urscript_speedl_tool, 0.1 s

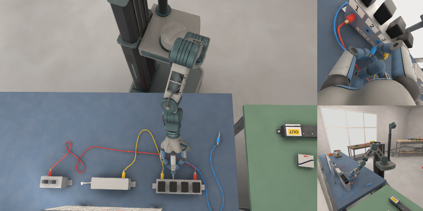R 6 1254 99, -1 62 -78, -100 0 1, 7, tips 0 -14 158, 37 0 157, 0 12 156, 24 0 99. Base. Camera 1292, -5 95 30, 100 5 0

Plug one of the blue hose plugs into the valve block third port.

speedl(in_tool([0.000, 0.000, 0.000, 0.00, 0.00, 0.00]), a=5)
rq_move(249)
set_thumb([0.000, 0.000, 0.000])
set_index([0.000, 0.000, 0.000])
set_middle([0.000, 0.000, 0.000])
set_ring([0.000, 0.000, 0.000])
set_base([0.000, 0.000, 0.00])
